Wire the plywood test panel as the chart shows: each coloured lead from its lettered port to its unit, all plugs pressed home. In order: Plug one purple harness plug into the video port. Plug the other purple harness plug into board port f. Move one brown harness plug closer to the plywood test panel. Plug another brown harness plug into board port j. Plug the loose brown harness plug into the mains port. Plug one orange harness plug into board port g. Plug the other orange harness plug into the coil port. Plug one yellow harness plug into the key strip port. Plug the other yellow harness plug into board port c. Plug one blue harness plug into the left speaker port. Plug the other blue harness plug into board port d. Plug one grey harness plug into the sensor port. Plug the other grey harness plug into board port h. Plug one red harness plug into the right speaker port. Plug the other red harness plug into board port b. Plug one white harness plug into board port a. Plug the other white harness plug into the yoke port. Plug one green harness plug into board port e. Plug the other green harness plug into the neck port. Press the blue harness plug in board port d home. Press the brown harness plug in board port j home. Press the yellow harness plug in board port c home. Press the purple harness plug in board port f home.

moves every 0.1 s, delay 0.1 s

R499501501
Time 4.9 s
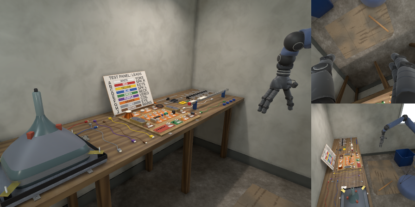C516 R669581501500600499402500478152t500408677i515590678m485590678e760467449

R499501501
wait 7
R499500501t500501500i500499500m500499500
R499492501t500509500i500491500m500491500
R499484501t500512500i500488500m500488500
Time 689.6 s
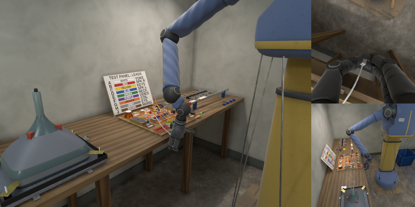C516 R533641501489596525456518412000t500488676i515506677m485512678e528487567

hold
R502500500
hold
hold
R501501500
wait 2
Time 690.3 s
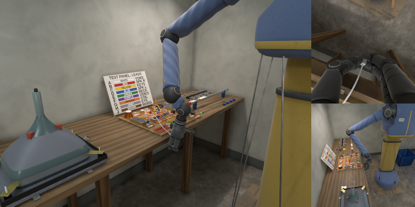C516 R533642501489596525456518412000t500488676i515506677m485512678e528488567

R502502499
R502504499m500490496
R503506499
R503506499
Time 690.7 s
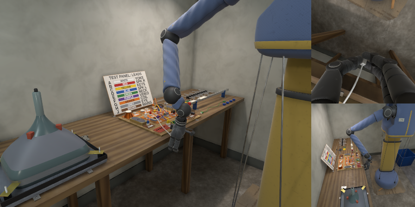C516 R534643501489596525456518412000t500488676i515506677m485512678e529489567

R503506498
R502506498
R502506498
R502506499
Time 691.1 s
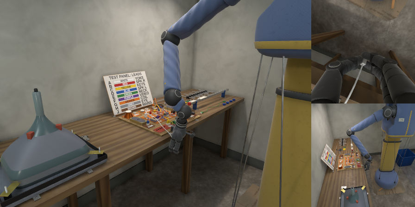C516 R534645500489596525456518412000t500488676i515506677m485512678e529491566

R503506499
R503506498
R502506498
R502506498
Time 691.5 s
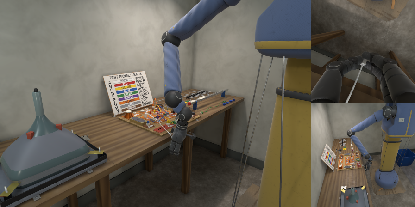C516 R535648500489596525456518412000t500488676i515506677m485512678e530492565

R503506498
R503506498
R502506498i500500501m500490495
R502506499
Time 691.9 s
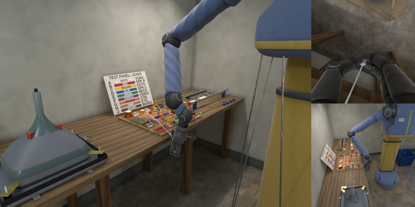C516 R536650499489596525456518412000t500488676i515506677m485512678e531494565

R501499500t500507497i500499500m500489495
R500497501i500498499
hold
hold
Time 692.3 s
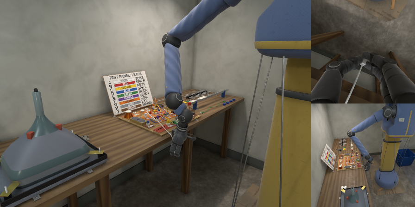C516 R536650499489596525456518412000t500488676i515506677m485512678e531494565

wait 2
Rt500505498m500492497
Rt500502499i500499500m500498499
Rt500499500i500501500m500501500
Rt500498500i500503500m500502500
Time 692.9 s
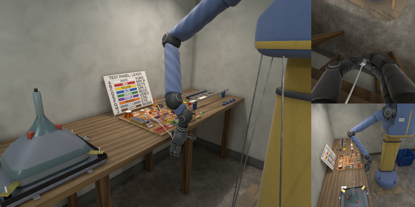C516 R536650499489596525456518412000t500487676i515506677m485513678e531494565

Rt500497500i500504500m500503500
Rt500496500i500506501m500504500
Rt500487500i500517501m500513500
Rt500487500i500518501m500513500
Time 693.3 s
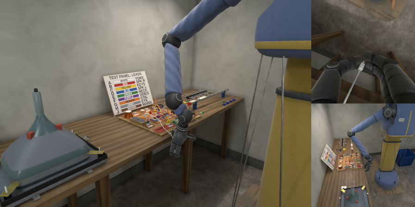C516 R536650499489596525456518412012t500481676i515513678m485518678e531494565

Rt500490500
Rm500504500
Ri500503500
hold
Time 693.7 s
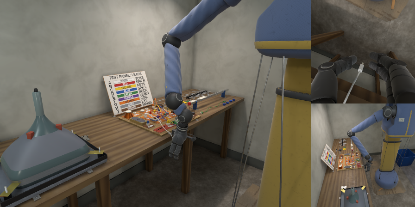C516 R536650499489596525456518412034t500471676i515527678m485528678e531494565

hold
hold
hold
hold
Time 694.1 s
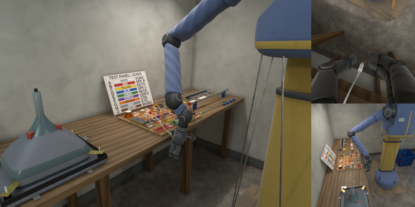C516 R536650499489596525456518412034t500471676i515528678m485528678e531494565

hold
hold
hold
R502497499
R503493498
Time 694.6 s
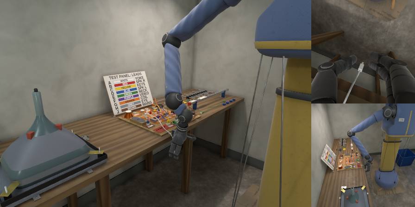C516 R536650499489596525456518412034t500471676i515528678m485528678e531494565

R504486496
R506479494
R508476492
R509476491
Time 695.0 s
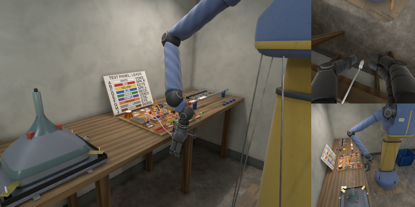C516 R537643498489596525456517412034t500471676i515528678m485528678e530491566

R508481492
R505487494
R503494497
hold
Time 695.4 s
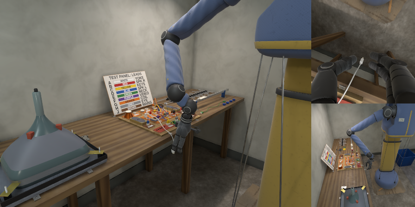C516 R540635495489596525456517412034t500471676i515528678m485528678e529490566

hold
hold
R502495500500502502500
R502489500499505505500t500498500i500502500m500502500
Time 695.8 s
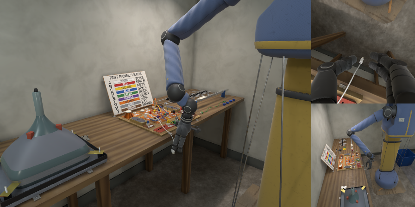C516 R540635495489596525456518412034t500471676i515528678m485528678e529490566

R503479501497509509500
R503471503496512513500
R503466504495514514500
R503467505494514514500
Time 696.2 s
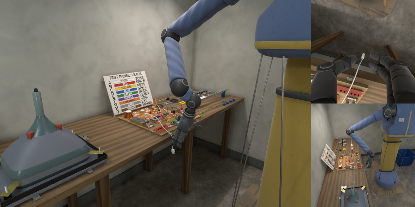C516 R540625496479595523442507419038t500469677i515529678m485530678e530483571

R503475505495510511500
R503484504497506507500
R502492501
R501497499499501501500
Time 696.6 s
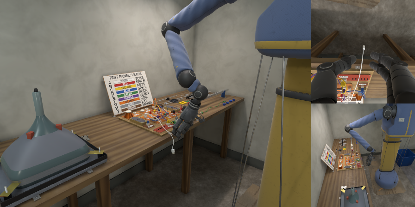C516 R541616498470593521432494427038t500469677i515530678m485530678e530476575

hold
hold
hold
hold
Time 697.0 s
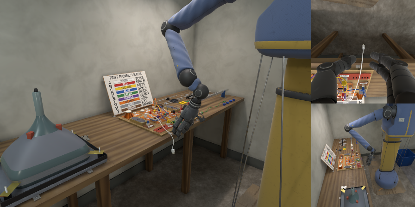C516 R541616497469593521432494427038t500469677i515530678m485530678e530475575

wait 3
R500504501501500500500t500502500i500498500m500498500
R499510503501500499500t500506499i500495499m500495499
R498519505501501497500t500502499i500498499m500498499
R496526507502501495500t500499500i500501500m500501500
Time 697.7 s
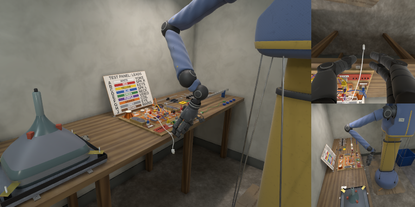C516 R540618499470593522431495427032t500472676i515527678m485527678e530477575

R494531509502501495500t500498501i500502501m500502501e499509494
R491532509502501496500
R489529507501501497500
R490523505
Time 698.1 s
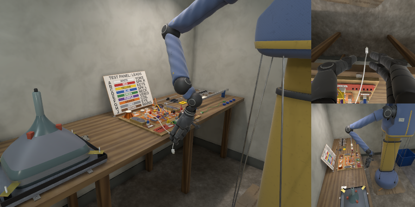C516 R537631502477594525430502428035t500471677i515529678m485529678e531483572

R492514504500500499500
R495508502
hold
R500501499
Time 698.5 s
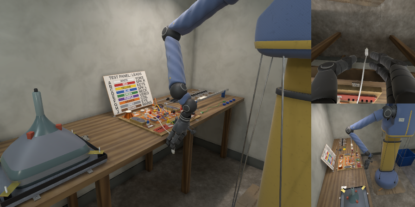C516 R534637504478594525430503428035t500471677i515529678m485529679e531484572

hold
hold
R499504500t500505500i500494500m500494500
R496509501
R494514501t500501499i500498499m500498499
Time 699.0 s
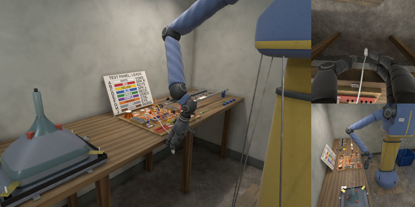C516 R533638504478594525430503428030t500473677i515526679m485526679e531485571

R493515501499499501500t500505499i500496499m500496499
R495513500t500501500i500499500m500499500
R497509500t500505499i500496499m500496499
R500505499500500500500t500507497i500493498m500493498
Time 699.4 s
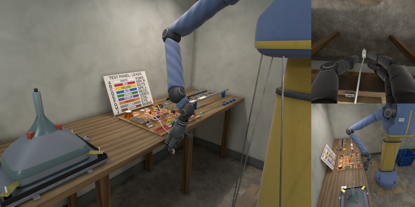C516 R530644504478594524431502428023t500477676i515523678m485523678e531487570

Rt500500501i500500501m500499500
Ri500502501m500502501
Rt500499502i500499501m500499501
Rt500504500i500495500m500496500
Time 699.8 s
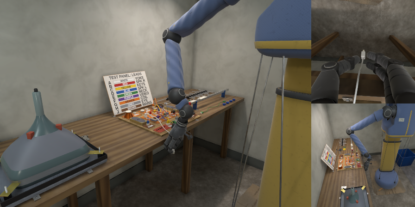C516 R530644504478594524431502428020t500478677i515521678m485521678e531487570

Rt500506500m500496500
Rt500505500i500495500m500496500
Rt500505500i500495500m500496500
Rt500505500i500495500m500496500
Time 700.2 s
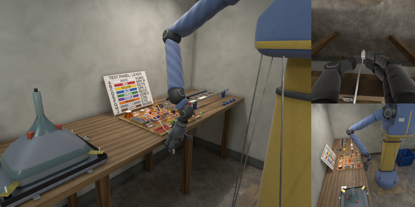C516 R530644504478594524431502428009t500484677i515515678m485516678e532487570

Rt500502500i500495500m500496500
Rt500499500i500500499m500496501
Rm500496500
Ri500501499m500495500
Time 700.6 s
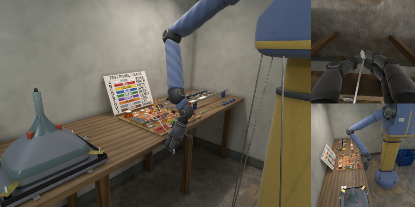C516 R530644504478594524431502428005t500485677i515513678m485511678e532487570

Rt500505498i500496499m500498499
Rt500509497i500492498m500497498
Rt500512495i500489497m500494497
hold
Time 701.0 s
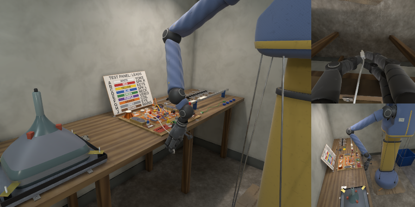C516 R530644504478594524431502428001t500487676i515513678m485508677e532487570

Rt500509496i500489496m500496498
Rt500508497i500488495
hold
hold
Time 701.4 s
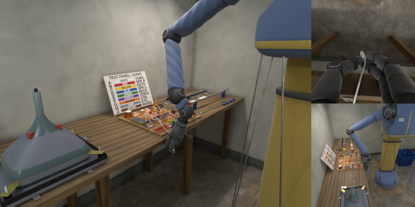C516 R530644504478594524431502428000t500489675i515513678m485504675e531487570

R503497498t500515493i500482492m500493497
R505491496t500522488i500476488m500487493
R508482494t500522488
R510473492499498500500i500475488
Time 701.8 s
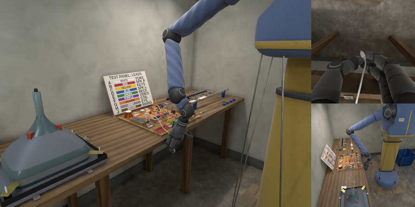C516 R531642503478594524431502428000t500491675i515513678m485501674e531486571

R510462491498495500500
R510454493497492499500i500474488
R508448499496488499500
R505446505494485499500
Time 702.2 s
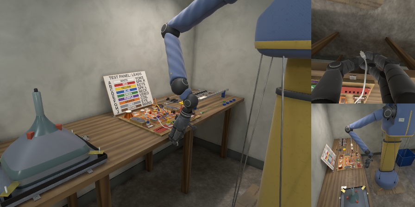C516 R535625500477595519437500422000t500491675i515513678m485501674e528471576

R502448512493483499500
R498451516493482499500
R493457524493482500500
R486462531493482501500
